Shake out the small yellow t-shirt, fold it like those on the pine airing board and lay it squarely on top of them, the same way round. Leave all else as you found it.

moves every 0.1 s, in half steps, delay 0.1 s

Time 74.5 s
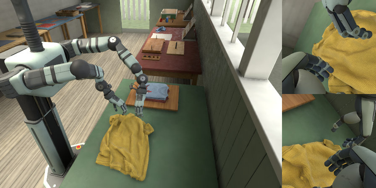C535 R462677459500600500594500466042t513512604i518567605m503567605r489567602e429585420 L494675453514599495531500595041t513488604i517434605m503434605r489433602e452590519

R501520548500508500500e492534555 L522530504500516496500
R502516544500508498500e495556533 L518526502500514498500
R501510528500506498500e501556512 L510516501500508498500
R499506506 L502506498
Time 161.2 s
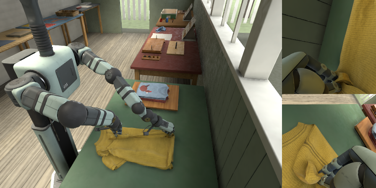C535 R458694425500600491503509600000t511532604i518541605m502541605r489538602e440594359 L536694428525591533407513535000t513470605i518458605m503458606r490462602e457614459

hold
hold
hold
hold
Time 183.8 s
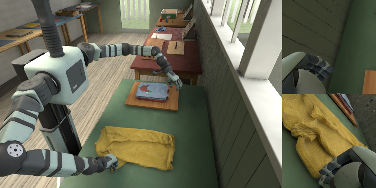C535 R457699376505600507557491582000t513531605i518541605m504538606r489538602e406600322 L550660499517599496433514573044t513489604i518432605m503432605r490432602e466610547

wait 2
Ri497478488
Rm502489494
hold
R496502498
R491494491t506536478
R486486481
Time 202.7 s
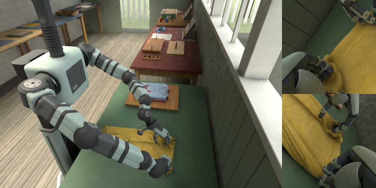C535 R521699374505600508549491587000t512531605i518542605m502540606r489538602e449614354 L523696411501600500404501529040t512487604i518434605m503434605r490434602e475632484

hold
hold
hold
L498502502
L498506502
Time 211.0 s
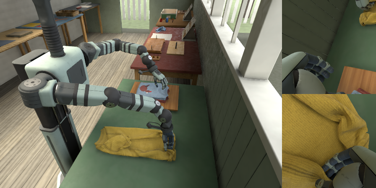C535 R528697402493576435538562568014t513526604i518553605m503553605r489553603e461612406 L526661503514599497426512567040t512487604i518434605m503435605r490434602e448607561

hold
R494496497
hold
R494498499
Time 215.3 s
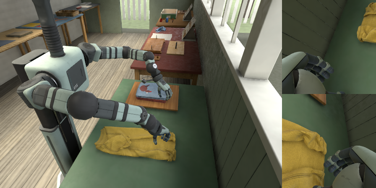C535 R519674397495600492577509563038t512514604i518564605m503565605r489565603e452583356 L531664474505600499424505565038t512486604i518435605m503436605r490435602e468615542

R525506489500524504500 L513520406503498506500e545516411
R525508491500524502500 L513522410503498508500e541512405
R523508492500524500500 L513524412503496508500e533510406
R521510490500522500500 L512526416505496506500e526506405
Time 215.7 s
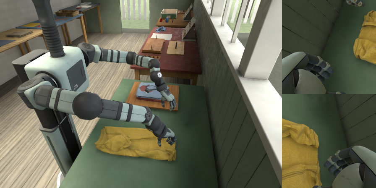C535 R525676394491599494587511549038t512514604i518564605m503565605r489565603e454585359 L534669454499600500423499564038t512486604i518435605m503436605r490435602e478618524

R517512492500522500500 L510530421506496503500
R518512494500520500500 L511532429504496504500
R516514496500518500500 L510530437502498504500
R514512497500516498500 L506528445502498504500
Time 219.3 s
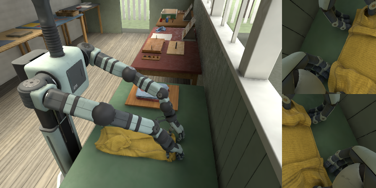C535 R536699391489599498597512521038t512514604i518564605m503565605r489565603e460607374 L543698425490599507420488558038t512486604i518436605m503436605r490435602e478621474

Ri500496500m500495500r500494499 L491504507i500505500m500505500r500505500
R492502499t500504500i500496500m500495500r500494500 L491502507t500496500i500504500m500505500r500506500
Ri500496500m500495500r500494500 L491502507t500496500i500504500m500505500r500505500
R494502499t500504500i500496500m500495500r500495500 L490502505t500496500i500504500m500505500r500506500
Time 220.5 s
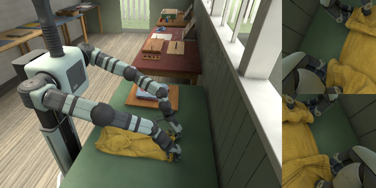C535 R534699391488599498597512521012t512524605i518552605m503547605r489544603e460606372 L542698426490599507420488558013t512476605i518449606m503452606r490455603e479622480

Rt500506500i500495500m500494500 L494504505i500506500m500507499r500505500e496512502
Rt500507500i500494500m500494500 Li500507499m500507499e496510500
Rt500504499i500494500m500494499 L494504505t501498499i500507499m500506499
Ri500493499 Li500507498
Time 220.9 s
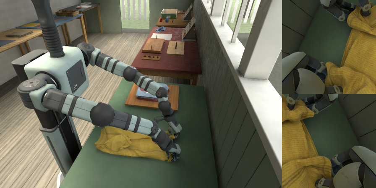C535 R533699391488599498597512521006t512526606i518547606m503543607r489539603e460606371 L541698426490599507420488558007t512476605i518454606m503457606r490461603e479623481

Ri500493498 Lt501495499i500505499m500503499
Rt501511498i499495499m501496498 Lt502482495i499507497m501505497
Rt502525491i498489495m502492495 Lt504469488i498514493m501509494
Rt504537482i498482490m502488493 Lt506458478i497521488m502513491
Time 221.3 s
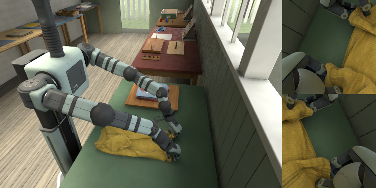C535 R533699391488599498597512521003t513526605i518543606m503541607r489538603e460606371 L541698426490599507420488558004t512476605i518459605m503460606r490462603e479623481

Rt506541477i498479488m501486492 Lm501513492
Ri499479488
hold
R498500498
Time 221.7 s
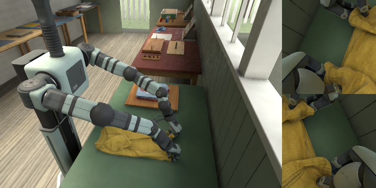C535 R533699391488599498597512521000t512530605i517543605m503541607r489538603e460606371 L541698426490599507420488558001t512472605i518459605m503459606r490462603e479623481

R496492498500500498500 L494492505498500498500
R494480499499500494500 L490480505497500494500
R492466501501502492500 L488470505495498492500
R486460503501502490500 L484462506495498490500
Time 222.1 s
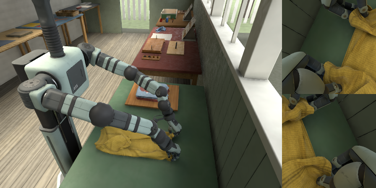C535 R533697391490599497597510521000t513531605i518543606m503541607r489538603e459603369 L541696426492599506419490558000t513471605i518458605m503459606r490462603e479624485

R484456502501502488500 L482454506495498488500i497522488
R482454502501502488500e484474463 L481454506493498489500
R478452502501500488500e482474462 L479454506493500489500e498504544
R474452505501500486500 L475452507493500489500e497506545
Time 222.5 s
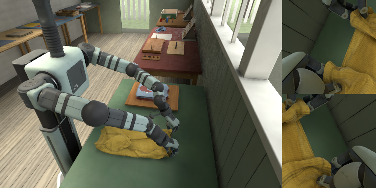C535 R531688391499600498598502520000t513531605i518543606m503541607r489538603e456596361 L538687427500600502418499557000t513471605i518458606m503460606r490462603e480624497

R471450507501502486500 L467450509495498486500e496504543
R465448508499502486500 L461448510497498486500
R455450509497502486500 L451452511497498486500
R451452509497502486500 L449452511497498486500
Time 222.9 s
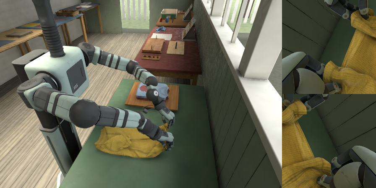C535 R525678393509600498598491519000t513531605i518544606m503541607r489538603e451588354 L532677428509600498418509557000t513471605i518458606m503460606r490462603e480625507

R449460509499502486500 L447460513497498486500
R449468509499502486500 L447468513497498486500e491508529
R449474511499502486500 L445476512497498486500e490510523
R449480511497502486500t505537478 L447480511497498486500e490510521
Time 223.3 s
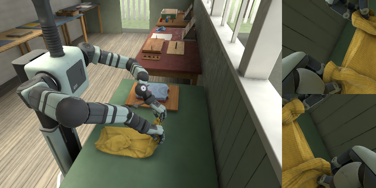C535 R515668395520598496597481518000t513531605i518544606m503541607r489538603e446582348 L521668431520598496419519555000t513471605i518457606m503460606r490462603e478625515

R451484509497502486500 L449484511497498486500e490510517
R453486509499502488500 L451486511497498488500e491510515
R457490508499502490500 L455490511497498490500t505463479e491510511
R461494508499502490500 L459492508497498490500e491508509
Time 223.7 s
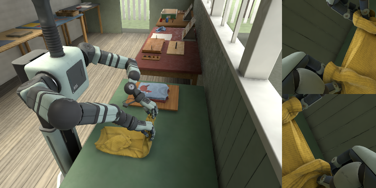C535 R505665397530595494594471517000t513532605i518544606m503541607r489538603e442581344 L511665433530595493420529553000t513471604i518457606m503460606r490462603e476627519

R465498508499502490500 L463496508499498492500
R471498507497502492500 L469498507499498494500t505463479
R480498504 L482498504
L492498503500500498500
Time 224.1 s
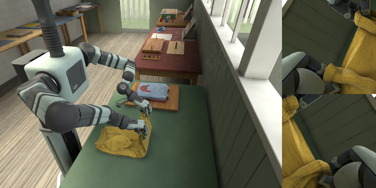C535 R498664398536593492592465515000t513532605i518544606m503541607r489538603e441582343 L503664434536593492422535551000t513470604i518457606m503459606r490462603e474629520

hold
hold
hold
hold
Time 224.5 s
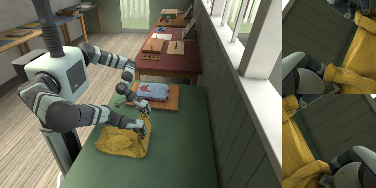C535 R497664398537593492592465516000t513532605i518544606m503541607r489538603e441582343 L502664434537593492422535551000t513470604i518457606m503459606r490462603e475629521

hold
L498496500
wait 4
B497500500
B487499500
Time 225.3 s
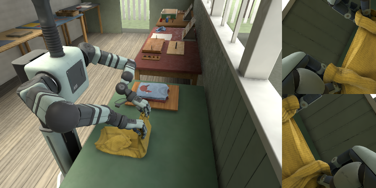C535 R497664398537593492592465516000t513532605i518544606m503541607r489538603e441582343 L503664434537593492422535551000t513470604i518457606m503459606r490462603e474629520

B473497500
B459495500
B448494500
B443494500
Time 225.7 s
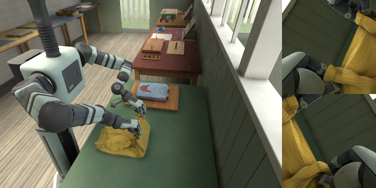C535 R488664399536593492593465516000t513532605i518544606m503541607r489538603e431582344 L493664435536593492422535551000t513470604i518457606m503459606r490462603e464630522

B443494500
B448494500
B458495500
R506504499 L506502499 B471497500
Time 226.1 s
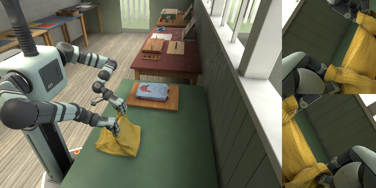C535 R461663402537593492592465516000t513532605i518544606m503541607r489538603e406582346 L467663438537593492422536551000t513470604i518457606m503459606r490462603e440629524

B486499500
R504502502
hold
hold
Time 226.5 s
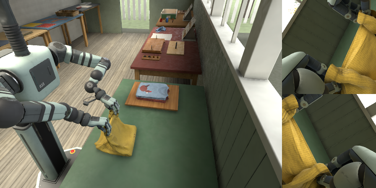C535 R454663403537593492592465516000t513532605i518544606m503541607r489538603e398582347 L459663438537593492422535551000t513470604i518457606m503459606r490462603e432628525

hold
hold
hold
hold
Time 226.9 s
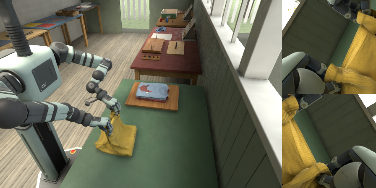C535 R455664403537593492592465516000t513532605i518544606m503541607r489538603e399582347 L460664439537593492422535551000t513470604i518457606m503459606r490462603e432629525

hold
hold
hold
hold
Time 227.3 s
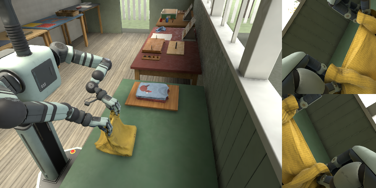C535 R455664403536593492592465516000t513532605i518544606m503541607r489538603e399582347 L460664438537593492422535551000t513470604i518457606m503459606r490462603e432629525

R490506503500500496500 L486504497500500496500
R486514505499500492500 L478512500497500492500
R482518504499502490500e523498524 L476516504497500492500
R482520504499502490500e544478560 L477518508497498492500
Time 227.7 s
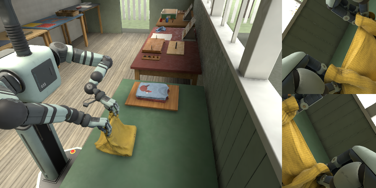C535 R453665403539592491591463516000t513532605i518544606m503541607r489538603e399583347 L458665438539592491423538551000t513470604i518457606m503459606r490462603e435621525

R482522506499502490500e564468600 L475522509497498492500e531410449
R484520504501502492500e572476633 L479522510499498492500e524422441
R484518498499502492500e567492660 L483520510499498492500e516446438
R483516496499502490500 L481520508499498492500
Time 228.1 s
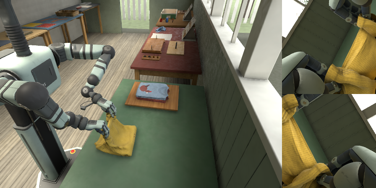C535 R450670404544589490589457515000t513532605i518544606m503541607r489538603e412578368 L454669439545589490425544549000t513470604i518457606m503459606r490462603e442602515

R484518500499504488500e531530688 L477524506499498490500i496524487
R480526504498504484500e508540640 L471532509497498486500
R472536503496502482500e502550582 L467538507494498484500t505463479
R470540503498502480500e505562532 L464542504494498482500
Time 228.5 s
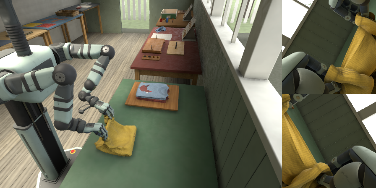C535 R447675404552585489585450514000t513532605i518544606m503540607r489538603e419583407 L450674441552585489428551547000t513470604i519457606m502459606r490462603e443598500

R472542501498504482500e504570502 L466542503496498482500
R476542502498504484500e507568489 L470542505496498484500
R478538504499502486500e503562488 L474540505495498486500
R480534504499502486500e500554482 L476536504495498486500
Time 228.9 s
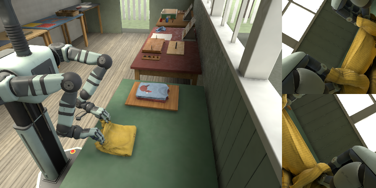C535 R442684405563577487578439513000t513532605i518544606m503540607r489538603e420597411 L443683442562577487434561544000t513470604i519457606m502459606r490462603e440608486

R482530504497502488500e500548478 L478532504497498488500
R486528501499502490500e498542482 L482528504497498490500e483532476
R490520501499500492500e497530490 L488518503497498492500e486520477
L494508501
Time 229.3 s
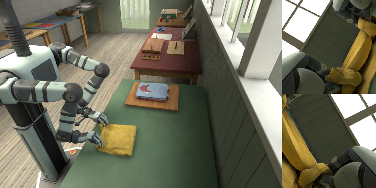C535 R439690406569571485572432513000t513532605i518544606m503540607r489538603e420608408 L439691442569571485439568541000t513470604i519457606m502459607r490462603e436618479

hold
hold
hold
hold
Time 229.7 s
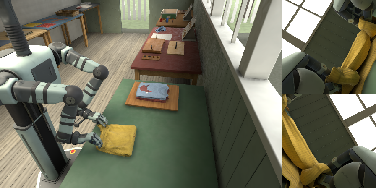C535 R438691406570569485571431514000t513532605i518544606m503540607r489538603e419610408 L439692442570569485440569540000t513469604i519457606m502459607r490462603e435619478

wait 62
Rt505535479i498477488 Lt505465480
Rt503525487i499485493m501494495r500505500 Lt503475488i498514493m502507495r499495500
Rt501505497i500501498m500507498r499511500 Lt501494497i499499498m501492499r499489500
Rt500492500i501510499m500513500r499518501 Lt500507500i500489499m501490498r499483500
Rt499489501i502511500m499511500r500512500 Lt501510500i502488499m500489498
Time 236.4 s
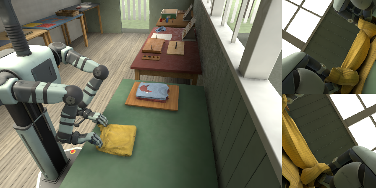C535 R438691406570569485571431514000t513533604i515546606m504542606r489542602e419610408 L439692442570569485440569540000t512468604i516455606m504457606r489458602e435619478

Rt499487501i502510500m499512500r501508499 Lt500512501i501489499m500489499r501492500
Rt499493500i501505500m500505499r501503499 Lt500506501i500495500m500494500r501497500
Rt500498500i500501500 Lt500501501i500500501
R496498500t500501500i500499500 L496498500
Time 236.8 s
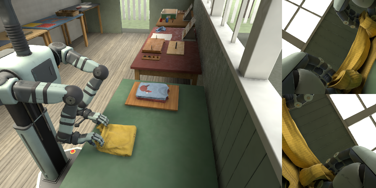C535 R438691406570569485571431514022t512522604i518557605m503556605r489555602e419610408 L439692442570569485440569540022t513478604i518442605m504444605r489445602e435619478

R488498503500500504500 L492498503502502504500i500502500m500501500
R480498504501498508500i500499500e503488494 L486496503503502510500
R476494504501498512500e503484494 L482494504505502514500
R474492505501498514500e505476489 L481492506506502516500
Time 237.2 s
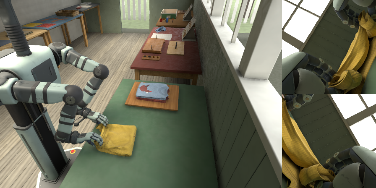C535 R436691406568572486573433514020t512522604i518556605m504556605r490556602e420609407 L437692443568572485438567542020t513477605i518445605m504444605r490444602e436618479

R474490505502498516500e505474485 L482490506506502518500
R480488502502498518500e506464479 L484488506506504518500
R484486502502496520500e506454479 L488484505506504518500
R488480499502498522500e504448476 L492480505506502519500
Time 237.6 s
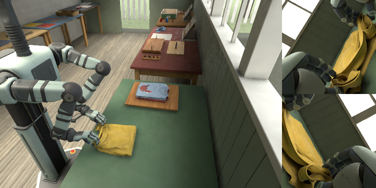C535 R431689407560579487580442514020t512523604i518556605m504556605r490556602e421603404 L433690444558581487431556546020t513477605i518445605m504444605r490444602e438614483

R490476499502498522500e500442476 L492474505506502519500
R492472499504498520500e497438474 L495472507506502518500
R494470499504498518500 L497472506506502516500
R496470498502498516500 L498470504503502514500
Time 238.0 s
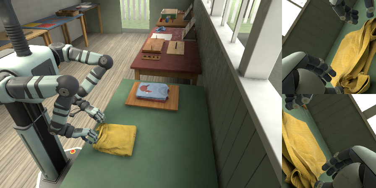C535 R429685407547588490588455515020t512523604i518556605m504556605r490556602e421591399 L432685445546589491425544549020t513477605i518445605m504444605r490444602e442608493

R496476498501498514500 L498474504503502512500
R498480498501498510500 L498478502503502510500
R498488498
L498496500
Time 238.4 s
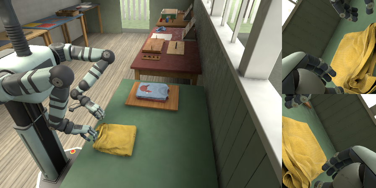C535 R428680407537592492592464516020t512523604i518556605m504556605r490556602e419579398 L432680446537593492422535551020t513477605i518445605m504444605r490444602e442606505

hold
hold
hold
hold
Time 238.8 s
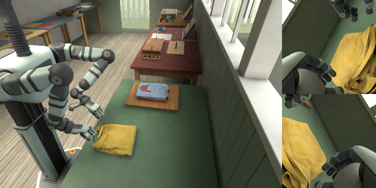C535 R428679407537593492592465516020t512523604i518556605m504556605r490556602e419579398 L432679446536593492422535552020t513477605i518445605m504444605r490444602e442606506

L498500500
hold
L498500500
hold
L498500500
Ri500501500r500501500
R512494499500500502500t500496500i500504500m500504500r500504500 L512494499t500504499i500496500m500496500r500496500
R532488497t500493500i500508500m500508500r500508500 L536488494t500507499i500493500m500493500r500492500
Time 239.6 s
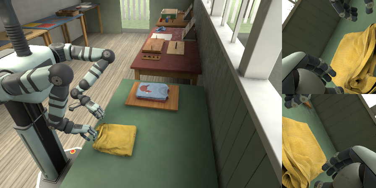C535 R429680407537593492592465516020t512523604i518556605m504556605r490557602e419579398 L432680446536593492422535552020t513477605i518445605m504444605r490444602e442606506

R550482493502500504500t500490500i500510500m500510500r500510500 L557484490500500502500t500510500i500490500m500490501r500490500
R559478492503498506500t500489500i500511500m500511500r500511500 L567480487500502502500t500511500i500489500m500489500r500489500
R568478493501498506500t500491500i500508500m500508500r500508500 L575478486500502502500t500509500i500491500m500491500r500491500
R571478491501498506500 L581478484500502502500t500506500e466568582
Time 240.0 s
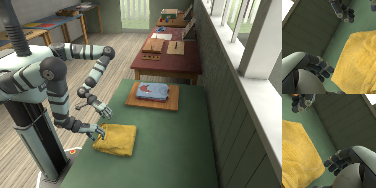C535 R440676405534594493593468516042t512512605i518567605m504567605r489568602e416570394 L445676443536593492422534552042t513488604i518433605m504433605r490433603e441605516

R573478489501498506500e484468480 L583480487500502502500e469560553
R573482490501496506500e487478487 L581482488e484530522
R571488491501498510500 L575486486503502506500e498514498
R567494489502498516500 L567492485503502514500e504506481
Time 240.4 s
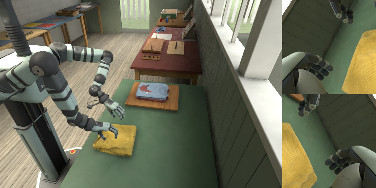C535 R456672403529596494594473518049t512508605i518570605m503570605r489571602e412563389 L463673441534594493422532554050t513492604i518430605m504429605r490429603e435617529

R561498492504498522500 L559498488504502524500
R556502494507496527500 L555502490507502529500
R550504495507496529500 L550504493507500531500
R544508494505498528500 L542506494507500531500
